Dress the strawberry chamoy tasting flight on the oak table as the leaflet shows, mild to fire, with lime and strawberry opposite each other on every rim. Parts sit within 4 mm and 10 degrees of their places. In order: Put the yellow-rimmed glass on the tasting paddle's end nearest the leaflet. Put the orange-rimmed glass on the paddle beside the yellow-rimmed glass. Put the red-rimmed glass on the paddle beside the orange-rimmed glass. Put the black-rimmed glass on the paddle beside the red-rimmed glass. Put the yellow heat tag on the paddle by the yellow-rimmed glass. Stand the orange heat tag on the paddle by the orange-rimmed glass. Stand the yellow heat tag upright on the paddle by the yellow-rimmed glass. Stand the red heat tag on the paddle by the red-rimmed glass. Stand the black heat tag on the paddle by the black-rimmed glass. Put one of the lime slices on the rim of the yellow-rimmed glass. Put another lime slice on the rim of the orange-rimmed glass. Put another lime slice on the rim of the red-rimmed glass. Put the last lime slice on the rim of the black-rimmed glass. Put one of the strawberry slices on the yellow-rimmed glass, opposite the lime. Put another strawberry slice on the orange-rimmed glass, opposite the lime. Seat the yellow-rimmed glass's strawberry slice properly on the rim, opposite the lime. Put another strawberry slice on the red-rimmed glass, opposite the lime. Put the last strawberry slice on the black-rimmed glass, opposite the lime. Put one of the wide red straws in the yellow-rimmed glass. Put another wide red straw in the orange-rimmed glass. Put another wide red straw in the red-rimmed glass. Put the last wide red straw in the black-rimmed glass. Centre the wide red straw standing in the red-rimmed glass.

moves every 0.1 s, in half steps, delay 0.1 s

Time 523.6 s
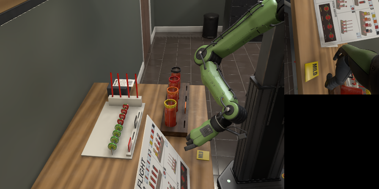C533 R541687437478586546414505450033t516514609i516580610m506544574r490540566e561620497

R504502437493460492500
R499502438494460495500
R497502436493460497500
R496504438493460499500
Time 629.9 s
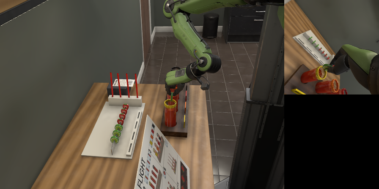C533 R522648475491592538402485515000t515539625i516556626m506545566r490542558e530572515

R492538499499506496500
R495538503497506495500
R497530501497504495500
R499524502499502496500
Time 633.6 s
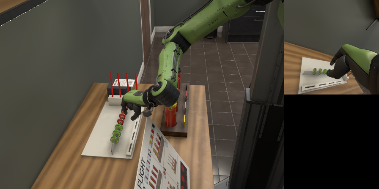C533 R476648440476595520432468566010t515529624i515564625m507544574r490540566e527597482

R468506458477532507500
R475512456477532505500
R483518456478530503500
R489522456481530500500
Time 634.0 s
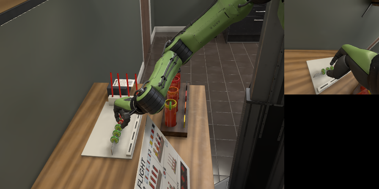C533 R470649432476596512448477582010t515529624i515564625m507544574r490540566e527601472

R496520461484526499500
R501516466488518498500
R502510482492510499500
R500502494
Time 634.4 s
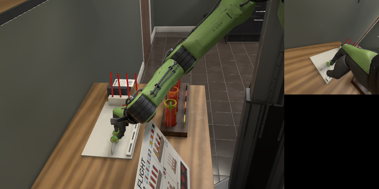C533 R468654424478597505464488592010t515529624i515564625m507544574r490540566e528603460

hold
hold
hold
hold
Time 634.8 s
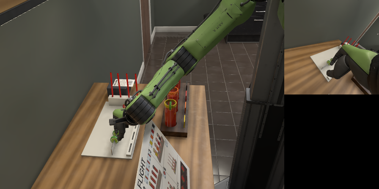C533 R468654423478597503466489593010t515529624i515564625m507544574r490540566e529603459

hold
hold
hold
B503500496
R502500501 B512500485
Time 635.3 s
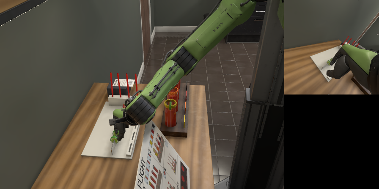C533 R468654423478597503466489593010t515529624i515564625m507544574r490540566e529603459

B525499468
R499502497 B539498451
B549497438
R495504497 B556496431
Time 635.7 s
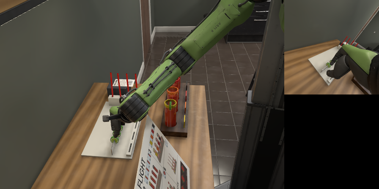C533 R463653428478597505473489596010t515529624i515564625m507544574r490540566e526603459

B559496427
R499500504500500500500 B558496428
B554496432
B547497441
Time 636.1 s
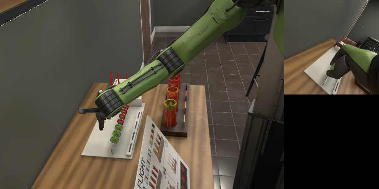C533 R450654441479597510493488599010t515529624i515564625m507544574r490540566e518603459

B537498455
R502498500 B524499472
B511499487
R506496499 B503499489
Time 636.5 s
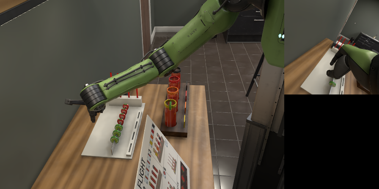C533 R442654451481597513506488599010t515529624i515564625m507544574r490540566e512603460

B499499481
R502498502 B499499475
B500499483
hold
